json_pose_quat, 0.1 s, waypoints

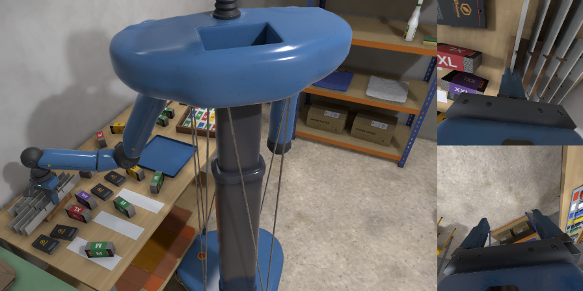R 396 -331 142, 30 -11 -95, 78 60 18, 94. L 73 697 53, 0 0 -100, 49 87 0, 2. Base. Camera -924 184 1040, 76 -12 -63, -18 -98 -3
{"right": {"position": [0.396, -0.331, 0.142], "rotation": [0.162, 0.445, 0.881, 0.020], "gripper": 0.094}, "left": {"position": [0.073, 0.697, 0.053], "rotation": [0.000, -0.256, -0.967, -0.002], "gripper": 0.002}, "base": [0.000, 0.000, 0.000]}

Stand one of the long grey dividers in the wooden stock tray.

{"left": {"position": [0.084, 0.687, 0.080], "rotation": [0.000, -0.255, -0.967, -0.002], "gripper": 0.000}}
